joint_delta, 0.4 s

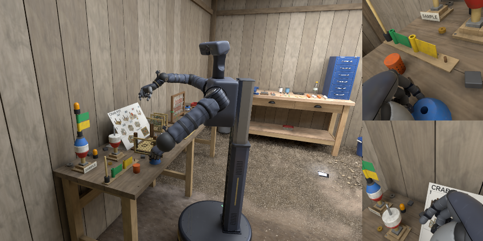R joints 99 65 -90 119 -103 47 -100, 539 -154 1134, 6 64 -77, 100 -9 0, 22, tips 15 21 125, 15 73 126, 6 44 74, -10 40 66, -22 39 60. L joints 53 28 -102 117 10 -99 146, 421 71 792, 23 -25 -94, -73 -68 0, 34, tips 15 -12 124, 15 -79 125, 6 -44 72, -10 -40 64, -21 -39 58. Torso joints 716. Base. Camera 168 1302 1428, 7 -95 -29, -100 -8 2

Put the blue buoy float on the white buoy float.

R499500500500499499500499t500500500i500500500m500500500r500500500l500500500 L544511542537558474474484t502474495i503526494m500500495r500500496l501499497 B500500500
